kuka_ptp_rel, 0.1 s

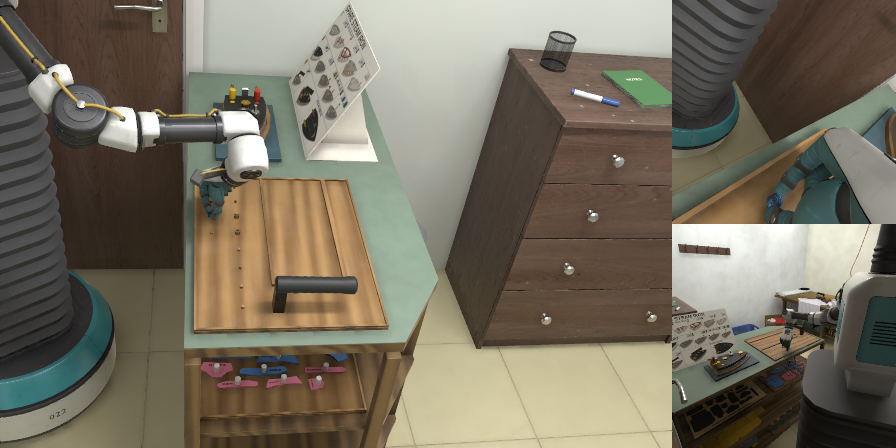R joints 11 55 66 89 -97 -106, 321 -524 24, -1 -1 -100, 6 100 -1, 1, tips 15 35 124, 16 59 126, 6 44 65, -10 41 58, -22 41 53. Torso joints 405. Base. Camera -380 -1543 979, 58 54 -61, 74 -66 13

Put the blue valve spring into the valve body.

GRIP(0.0)
